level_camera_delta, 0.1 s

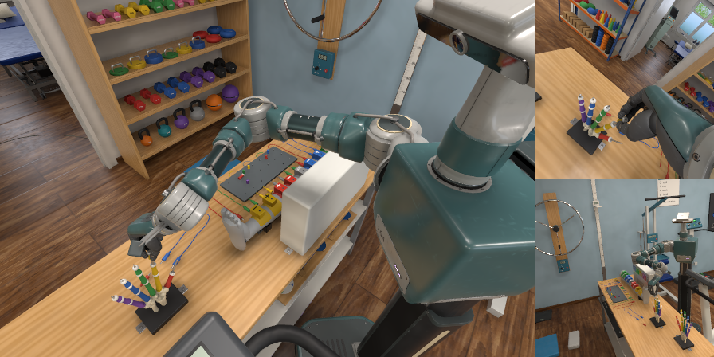R -285 570 349, -12 99 -10, -89 -6 44, 4, tips 16 37 124, 21 55 125, 4 57 125, -13 51 121, -28 53 110. Base. Camera 1577, 0 68 73, 100 1 0

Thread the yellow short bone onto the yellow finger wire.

R498515499500500500496t500502499i500499499m500498499r500500500l500500500 B500500500
